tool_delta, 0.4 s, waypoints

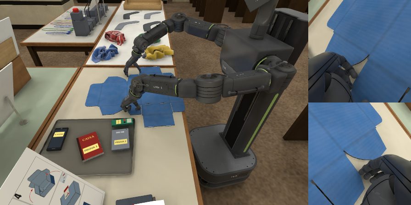R -130 621 1025, 19 98 5, -94 20 -26, 76, tips 12 -5 104, 18 84 105, 4 83 105, -10 84 102, -24 84 88. L -110 638 679, 20 98 -4, 96 -20 -16, 26, tips 13 -13 91, 13 -66 91, 5 -37 62, -8 -34 56, -18 -33 50. Base. Camera 642, 1 65 76, 100 -1 0

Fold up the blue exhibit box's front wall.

R510464508501502506499t500500500i500499500m500500500r500500500 L502512502499500504499t500500500i500501500m501500501r500500500l500500500 B500500500
